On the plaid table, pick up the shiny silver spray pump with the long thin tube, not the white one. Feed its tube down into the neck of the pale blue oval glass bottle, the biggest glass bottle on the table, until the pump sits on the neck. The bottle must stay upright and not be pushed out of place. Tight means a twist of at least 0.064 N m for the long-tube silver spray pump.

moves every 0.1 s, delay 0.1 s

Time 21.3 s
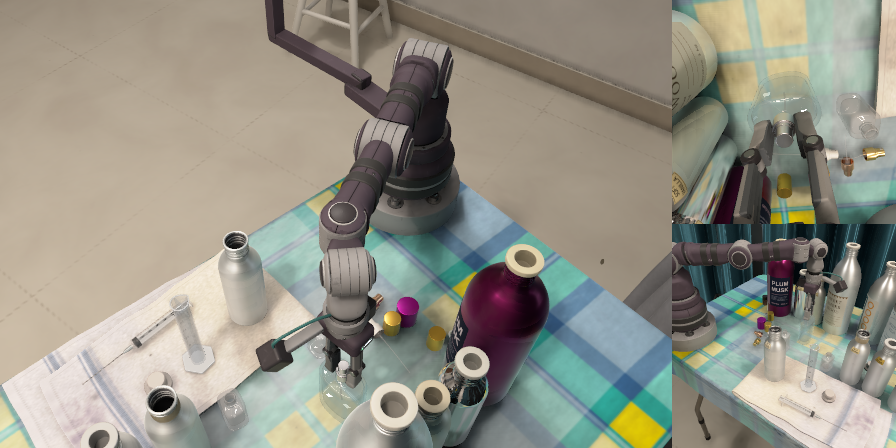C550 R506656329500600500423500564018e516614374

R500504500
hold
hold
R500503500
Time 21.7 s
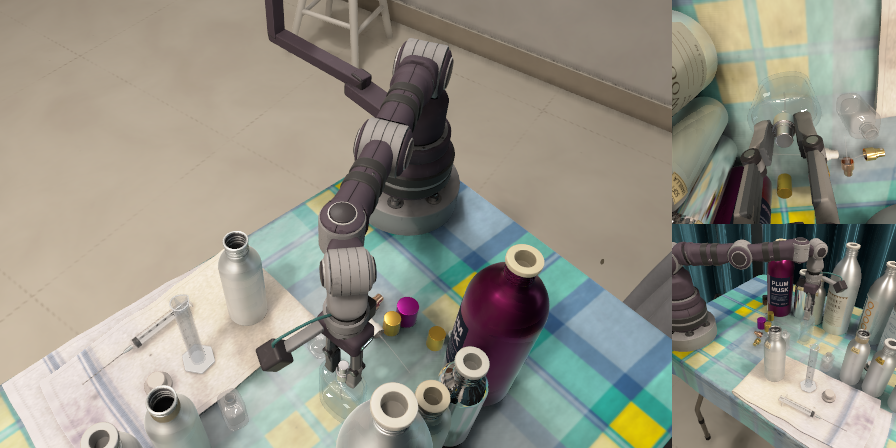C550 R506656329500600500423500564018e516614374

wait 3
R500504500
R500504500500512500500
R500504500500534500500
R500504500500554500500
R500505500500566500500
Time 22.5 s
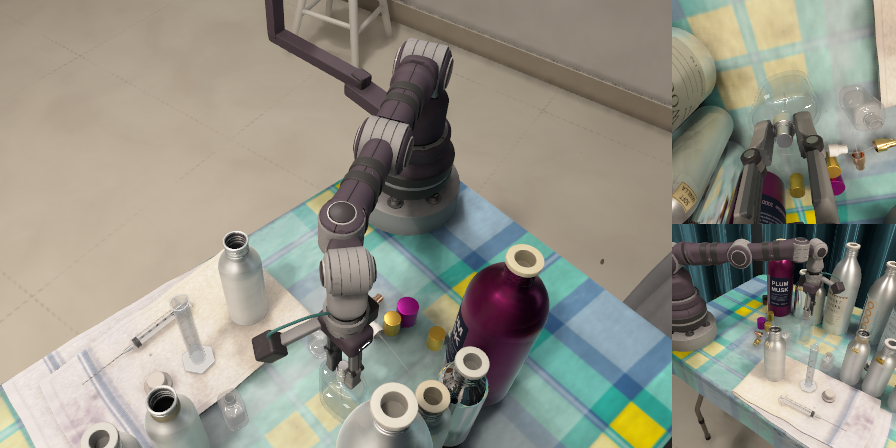C550 R506656329500600500432500573018e516613375

R500504500500570500500
R500504500500572500500
R500504500500572500500
R500504499500572500500
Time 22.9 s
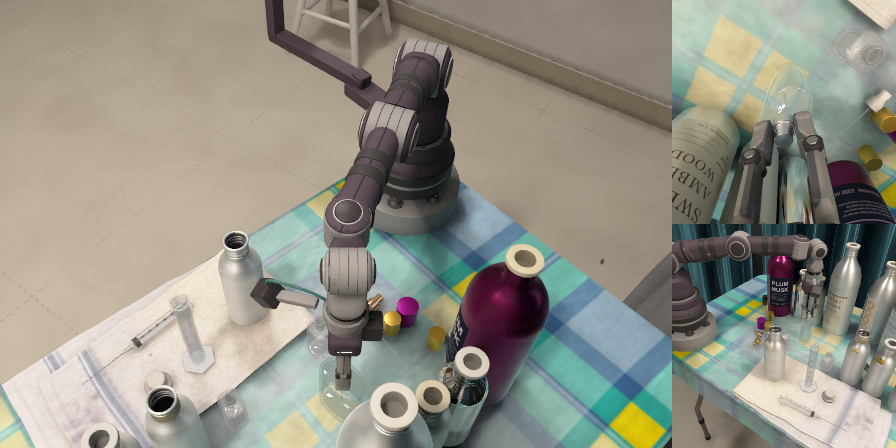C550 R506656329500600500511500599018e517608375

R500504499500572500500
R500504499500572500500
R500504500500572500500
R500504500500572500500
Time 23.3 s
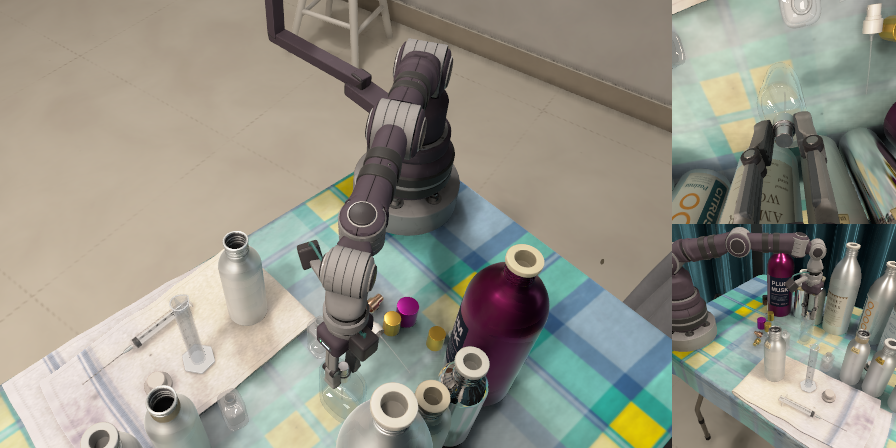C550 R506656329500600500580500560018e519607375

R500504500500573500500
R500504500500573500500
R500504500500573500500
R500505500500572500500
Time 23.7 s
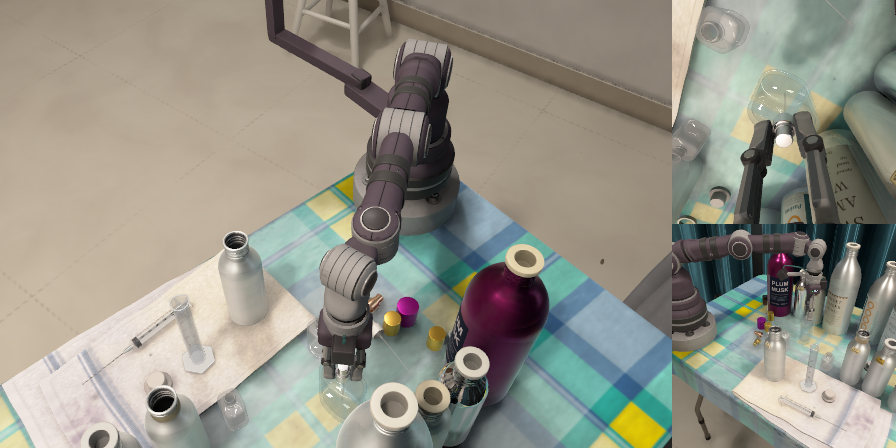C550 R506657329500600500599500483018e520609374

R500504500500572500500
R500504499500572500500
R500504499500564500500
R499504500500549500500
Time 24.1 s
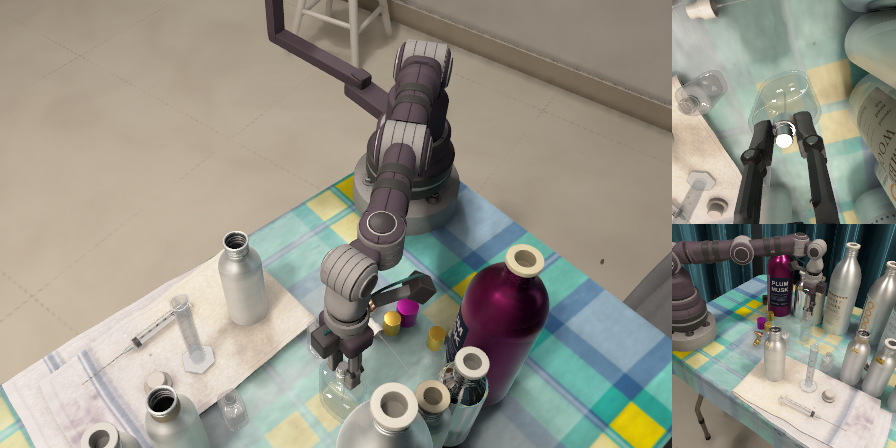C550 R506657329500600500556500417018e521613373

R499504500500535500500
R499504500500526500500
R500504500500523500500
R500504500500522500500
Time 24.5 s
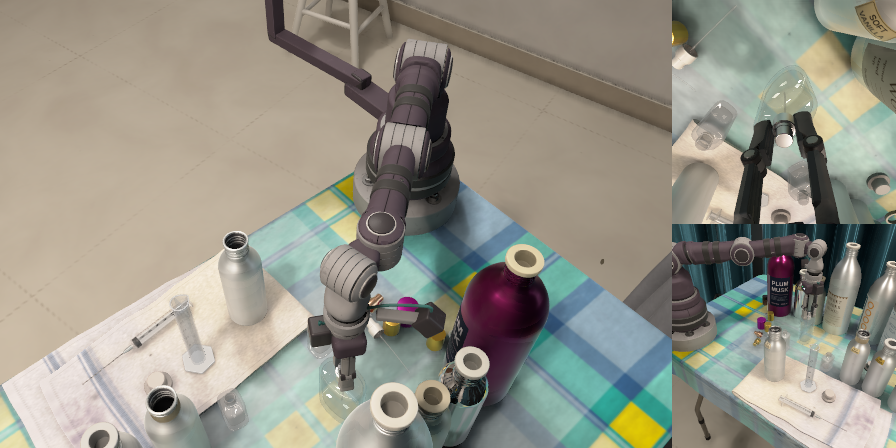C550 R506657329500600500518500402018e521614373

R500504500500520500500
R500504500500515500500
R500504500500512500500
R500504500500509500500
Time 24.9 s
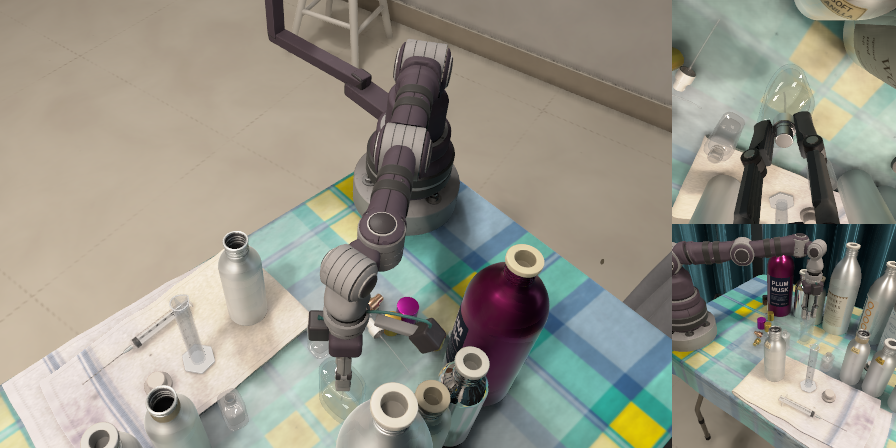C550 R506657329500600500498500400018e521614373

R500504500500508500500
R500500500500499500500
hold
hold
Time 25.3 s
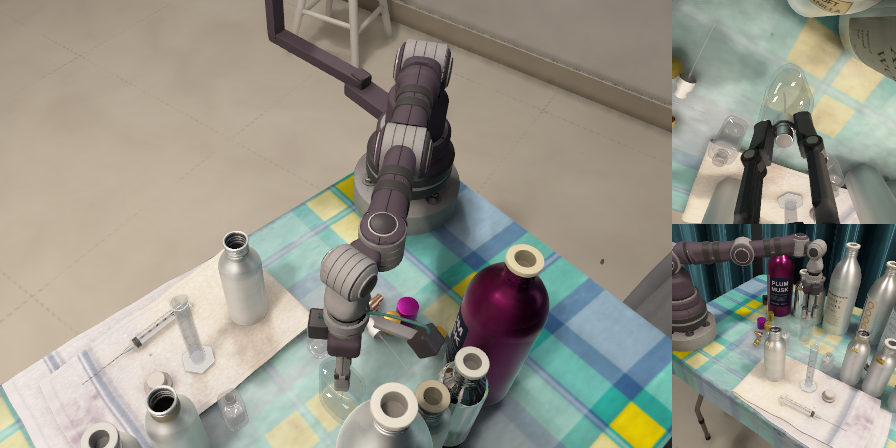C550 R506657329500600500493500400018e521614373

hold
hold
R500500500500500500510
hold
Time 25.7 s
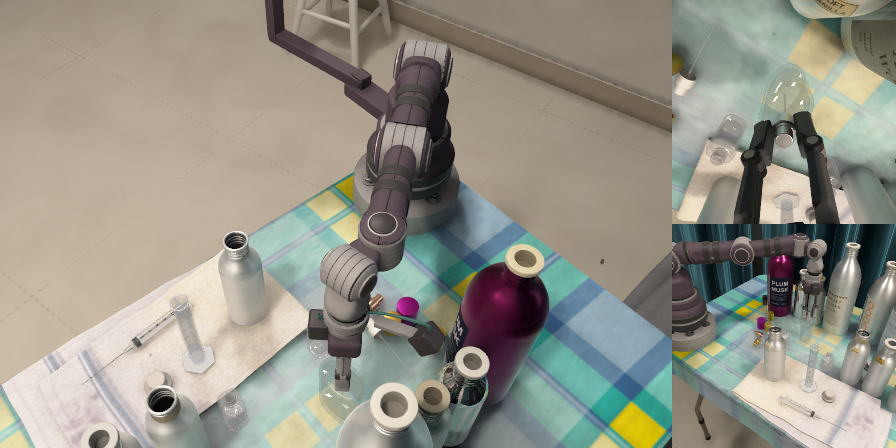C550 R506657329500600500495500400018e521614373

hold
hold
R500499500500500500506
R500494500
